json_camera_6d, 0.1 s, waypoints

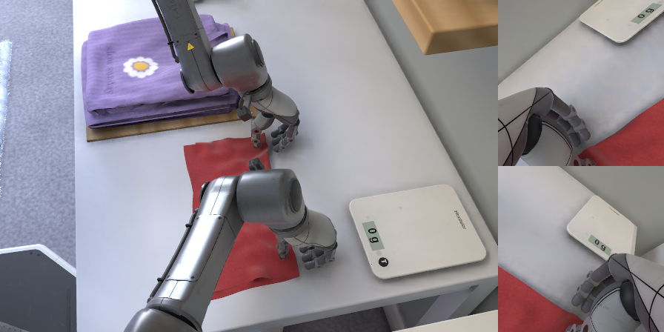R 84 155 929, -24 60 76, 96 1 29, 24, tips 15 30 135, 25 71 136, 6 71 135, -11 71 131. L 40 -47 1077, -24 60 76, -96 -1 -30, 25, tips 15 -30 134, 25 -71 136, 6 -71 136, -11 -71 131. Base. Camera 868, 2 -59 -81
{"right": {"position": [0.084, 0.155, 0.929], "rotation": [-0.166, -0.798, 0.580, 0.957, 0.013, 0.291], "gripper": 0.024, "thumb": [0.015, 0.030, 0.135], "index": [0.025, 0.071, 0.136], "middle": [0.006, 0.071, 0.135], "ring": [-0.011, 0.071, 0.131]}, "left": {"position": [0.040, -0.047, 1.077], "rotation": [0.169, 0.801, -0.574, -0.955, -0.010, -0.296], "gripper": 0.025, "thumb": [0.015, -0.030, 0.134], "index": [0.025, -0.071, 0.136], "middle": [0.006, -0.071, 0.136], "ring": [-0.011, -0.071, 0.131]}, "base": [0.000, 0.000, 0.000]}

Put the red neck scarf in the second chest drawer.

{"right": {"position": [0.086, 0.155, 0.929], "rotation": [-0.165, -0.797, 0.581, 0.958, 0.011, 0.287], "gripper": 0.024, "thumb": [0.015, 0.031, 0.134], "index": [0.026, 0.071, 0.136], "middle": [0.006, 0.071, 0.135], "ring": [-0.011, 0.071, 0.132]}, "left": {"position": [0.040, -0.048, 1.076], "rotation": [0.168, 0.802, -0.573, -0.957, -0.007, -0.291], "gripper": 0.024, "thumb": [0.015, -0.030, 0.134], "index": [0.025, -0.071, 0.136], "middle": [0.006, -0.071, 0.136], "ring": [-0.011, -0.071, 0.131]}, "base": [0.000, 0.000, 0.000]}
